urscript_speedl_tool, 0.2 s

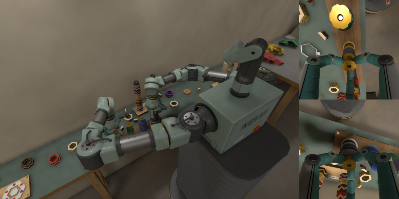R -27 813 709, 0 100 0, -96 0 -28, 22, tips 0 -19 131, 19 4 131, -14 14 130. L -254 813 574, 0 100 0, 79 0 -61, 22, tips 0 19 131, 14 -13 131, -18 -7 131. Base. Camera 924, -5 69 72, 100 7 0

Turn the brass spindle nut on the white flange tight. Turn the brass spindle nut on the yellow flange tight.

speedl(in_tool([0.000, 0.000, 0.000, 0.00, 0.00, 0.00]), a=5) # right
rq_move(241) # right
set_thumb([0.000, 0.000, 0.000]) # right
set_index([-0.001, 0.006, 0.000]) # right
set_middle([-0.006, -0.008, -0.001]) # right
speedl(in_tool([-0.004, 0.003, -0.005, -0.02, -0.01, 0.33]), a=5) # left
rq_move(242) # left
set_thumb([0.000, 0.000, 0.000]) # left
set_index([0.000, 0.000, 0.000]) # left
set_middle([0.000, 0.000, 0.000]) # left
set_base([0.000, 0.000, 0.00])
